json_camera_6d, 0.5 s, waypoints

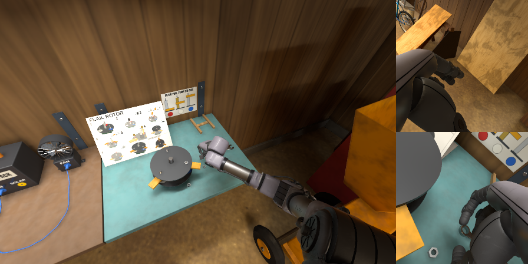R 37 138 930, 1 71 70, -42 -63 65, 17, tips 15 24 109, 23 68 109, 5 44 74, -11 40 66, -27 38 59. L -563 428 42, -82 39 42, 3 -71 71, 96, tips 15 12 123, 26 -105 124, 5 -106 125, -16 -106 122, -40 -102 103. Base. Head -58 45. Camera 854, 0 -71 -71
{"right": {"position": [0.037, 0.138, 0.930], "rotation": [-0.907, 0.304, -0.291, -0.421, -0.632, 0.650], "gripper": 0.017, "thumb": [0.015, 0.024, 0.109], "index": [0.023, 0.068, 0.109], "middle": [0.005, 0.044, 0.074], "ring": [-0.011, 0.040, 0.066], "little": [-0.027, 0.038, 0.059]}, "left": {"position": [-0.563, 0.428, 0.042], "rotation": [-0.572, -0.593, -0.566, 0.032, -0.706, 0.707], "gripper": 0.096, "thumb": [0.015, 0.012, 0.123], "index": [0.026, -0.105, 0.124], "middle": [0.005, -0.106, 0.125], "ring": [-0.016, -0.106, 0.122], "little": [-0.040, -0.102, 0.103]}, "base": [0.000, 0.000, 0.000], "head": [-1.016, 0.784]}

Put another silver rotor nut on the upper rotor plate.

{"right": {"position": [0.039, 0.209, 1.002], "rotation": [-0.816, 0.408, -0.409, -0.578, -0.575, 0.579], "gripper": 0.016, "thumb": [0.015, 0.024, 0.108], "index": [0.023, 0.068, 0.110], "middle": [0.005, 0.044, 0.074], "ring": [-0.012, 0.040, 0.065], "little": [-0.027, 0.038, 0.059]}, "left": {"position": [-0.564, 0.428, 0.041], "rotation": [-0.571, -0.594, -0.567, 0.032, -0.706, 0.708], "gripper": 0.096, "thumb": [0.015, 0.012, 0.123], "index": [0.026, -0.105, 0.124], "middle": [0.005, -0.106, 0.125], "ring": [-0.016, -0.106, 0.122], "little": [-0.040, -0.102, 0.103]}, "base": [0.000, 0.000, 0.000], "head": [-1.015, 0.784]}
